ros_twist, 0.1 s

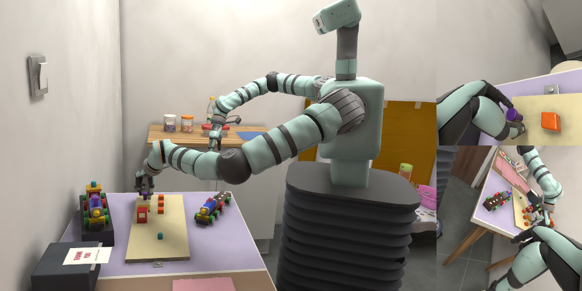R 489 -143 113, 0 -2 -100, 11 99 -2, 61, tips 13 -11 103, 13 89 104, 6 36 62. L 641 187 32, 0 0 -100, -93 36 0, 17, tips 13 -19 105, 13 -60 105, 6 -37 63. Base. Camera 145 1145 517, 24 -93 -27, -96 -26 5

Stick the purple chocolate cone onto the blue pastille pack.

right_twist: {linear: {x: 0.000, y: 0.000, z: 0.000}, angular: {x: 0.00, y: 0.00, z: 0.00}}
right_gripper: {position: 0.061}
right_thumb: {thumb_x: 0.000, thumb_y: 0.000, thumb_z: 0.000}
right_index: {index_x: 0.000, index_y: 0.000, index_z: 0.000}
right_middle: {middle_x: 0.000, middle_y: 0.000, middle_z: 0.000}
left_twist: {linear: {x: -0.001, y: -0.002, z: -0.017}, angular: {x: 0.00, y: 0.00, z: 0.00}}
left_gripper: {position: 0.017}
left_thumb: {thumb_x: 0.000, thumb_y: 0.000, thumb_z: 0.000}
left_index: {index_x: 0.000, index_y: 0.000, index_z: 0.000}
left_middle: {middle_x: 0.000, middle_y: 0.000, middle_z: 0.000}
cmd_vel: {linear: {x: 0.000, y: 0.000}, angular: {z: 0.00}}
